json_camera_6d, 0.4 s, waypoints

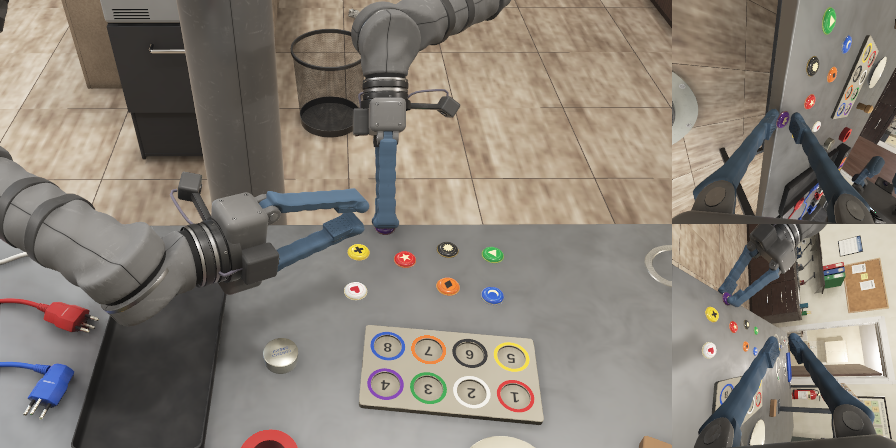R 17 -12 750, 84 -24 48, 14 -76 -63, 16. L 69 -9 932, 0 100 7, 1 7 -100, 19. Camera 1383, 0 -72 -69
{"right": {"position": [0.017, -0.012, 0.750], "rotation": [-0.517, -0.599, 0.611, 0.141, -0.764, -0.629], "gripper": 0.016}, "left": {"position": [0.069, -0.009, 0.932], "rotation": [1.000, -0.005, 0.008, 0.009, 0.074, -0.997], "gripper": 0.019}}

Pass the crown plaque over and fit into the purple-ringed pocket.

{"right": {"position": [0.035, -0.023, 0.772], "rotation": [-0.519, -0.592, 0.616, 0.001, -0.722, -0.692], "gripper": 0.016}, "left": {"position": [0.069, -0.009, 0.920], "rotation": [1.000, -0.006, 0.008, 0.009, 0.196, -0.981], "gripper": 0.019}}
